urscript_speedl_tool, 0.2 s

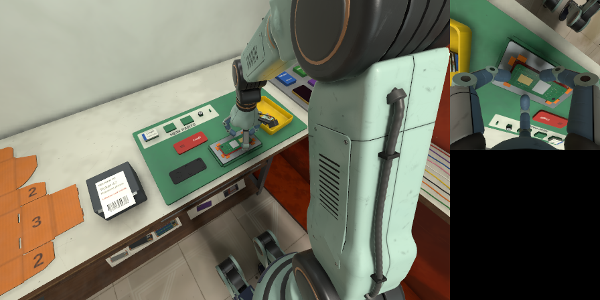R 61 547 450, 0 100 0, -84 0 -54, 52, tips 0 -34 135, 30 17 135, -30 17 135. Base. Camera 1384, 0 81 59, 100 0 0

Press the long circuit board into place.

speedl(in_tool([-0.002, 0.032, -0.004, 0.00, 0.00, 0.00]), a=5)
rq_move(202)
set_thumb([0.000, 0.045, -0.005])
set_index([-0.042, -0.024, -0.006])
set_middle([0.039, -0.024, -0.006])
set_base([0.000, 0.000, 0.00])
